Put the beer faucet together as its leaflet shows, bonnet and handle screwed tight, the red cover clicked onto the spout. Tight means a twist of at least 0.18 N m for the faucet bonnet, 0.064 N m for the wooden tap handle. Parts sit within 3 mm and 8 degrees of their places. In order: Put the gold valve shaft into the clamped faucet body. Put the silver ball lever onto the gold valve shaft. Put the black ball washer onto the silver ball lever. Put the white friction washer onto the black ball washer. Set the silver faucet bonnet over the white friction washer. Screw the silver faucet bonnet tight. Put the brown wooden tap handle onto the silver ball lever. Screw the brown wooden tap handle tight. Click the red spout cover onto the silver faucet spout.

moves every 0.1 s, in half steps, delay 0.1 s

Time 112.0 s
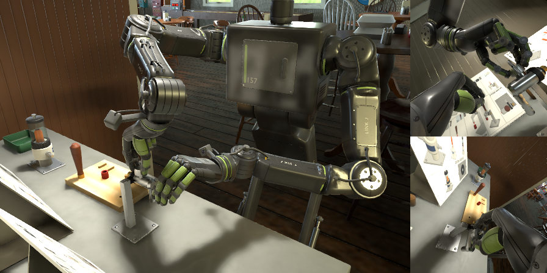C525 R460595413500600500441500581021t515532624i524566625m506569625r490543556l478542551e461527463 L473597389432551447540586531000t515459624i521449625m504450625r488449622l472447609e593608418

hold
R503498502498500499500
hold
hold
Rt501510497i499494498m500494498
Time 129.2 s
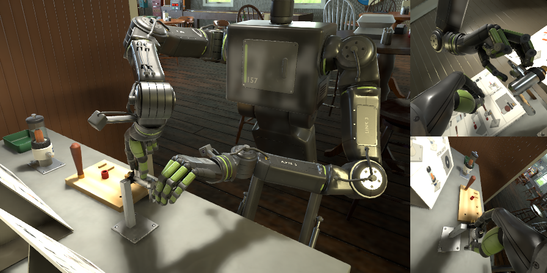C525 R460595412500600500455500589039t515522624i524575625m506579625r490540558l479540553e462528461 L474597389432550447540586531000t515459624i521449625m504450625r488449622l472447609e593608418

R502498504500488500500r500500503l500500502
R502498504500462500500m500496500r500500502l500500502
R503498502500432500500r500500502
R505496503500406500500r500500502l500500502
R504496505500390500500r500500502e468458541
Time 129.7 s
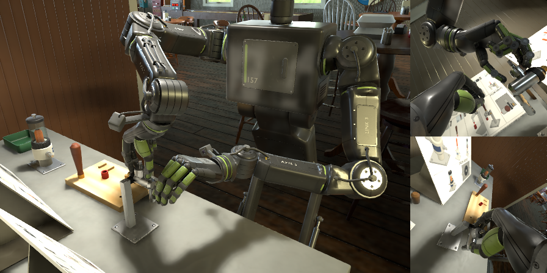C525 R461595412500600500425500566038t515520624i524573626m506574625r490540564l478539557e460526463 L474597389432550447540586531000t515459624i521449625m504450625r488449622l472447609e593608418

R504496505500384500500r500500502l501500502
R503498507500384500500
R503498507500384500500e446478572
R503498507500384500500
R502498508500386500500e443498589
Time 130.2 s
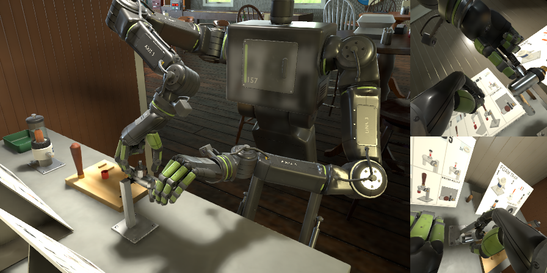C525 R462595413500600500407500463038t515520624i524573626m506573625r490540566l479539559e448516479 L474597389432550447540586531000t515459624i521449625m504450625r488449622l472447609e593608418

R500500507501388498500
R499498506501394498500e457514582
R497500505500402500500e472504565
R498498503498420499500
R497498501499436497500e491502525
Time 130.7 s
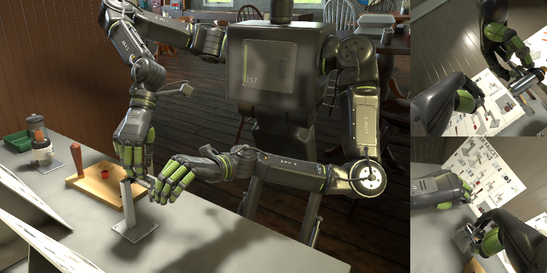C525 R462595415499600501481500402038t515520624i524573626m506573625r490540566l479539559e436517501 L473597389432550447540586530000t515459624i521449625m504450625r488449622l472447609e593608418

R498498499501442498500e488522516
R498496499500442500500e478554517
R499498502500440500500e476576513
R499500502498436499500e480588506
R499500502500434500500e489584491
